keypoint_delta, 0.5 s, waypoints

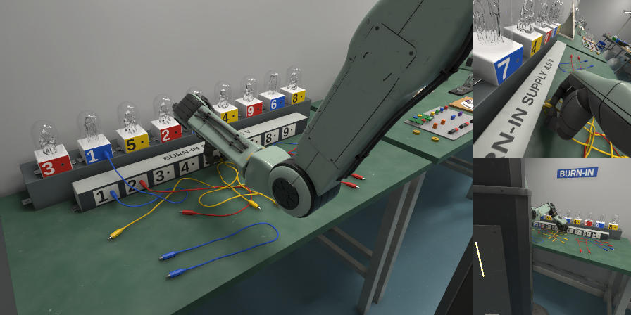R -47 530 873, -15 97 22, 84 0 55, 0, tips 22 43 128, 25 66 131, 8 54 76, -14 52 67. Base. Camera 554, 0 51 86, 100 0 0

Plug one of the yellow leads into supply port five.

R490500513503500499503500498t504523487i505477484m500500500r500500500 B500500500
